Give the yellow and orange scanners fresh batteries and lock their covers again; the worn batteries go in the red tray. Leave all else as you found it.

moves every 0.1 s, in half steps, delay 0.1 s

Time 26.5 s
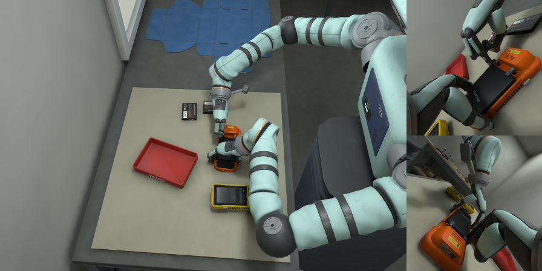C555 R507734415493592462484461409000t518537568i515539604m505536563e568699498 L510740395500600500599500483068t514500605i518420606m503420606e534687316

R536498494i500502501e514496516
R534498496e512494514
R526498494
R520496492i500499500
R518498494
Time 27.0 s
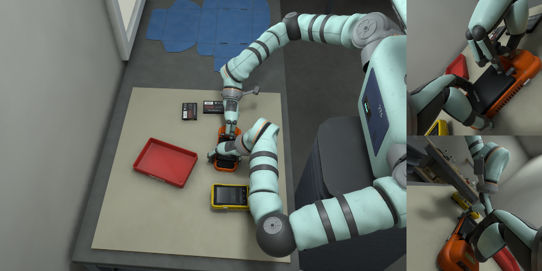C555 R515734414493592462484461409000t518537568i515541605m505536563e572698502 L511740395500600500599500483068t513500605i518420606m503420606e534687316

R518498496
R516498498
R514498502
R512498504
R508498502
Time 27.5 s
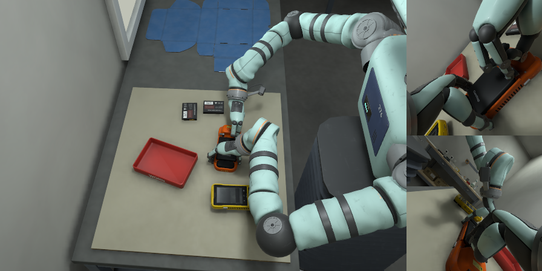C555 R519734414493592462484461409000t518537568i515540605m505536563e574698503 L511740395500600500599500483068t513500605i518420606m503420606e534687316

R504496500
R502496500
R498492496
R494488494
R484482502
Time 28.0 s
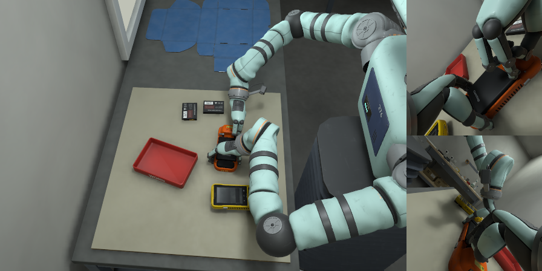C555 R520734414493592462484461409000t518537568i515540604m505536563e575697504 L511740395500600500599500483068t514500605i518420606m503420606e534687316

R474480512
R474486516
R478492514
R488496508 Lt501462496
hold
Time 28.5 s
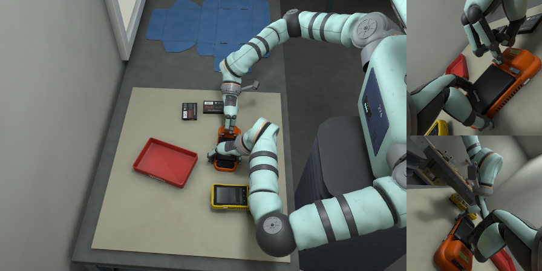C555 R514730417494592462484461409000t518537568i515539604m505536563e572696503 L510740395500600500599500483068t514500605i518420606m503420606e534687316

hold
hold
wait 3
R500496496
hold
R502498498
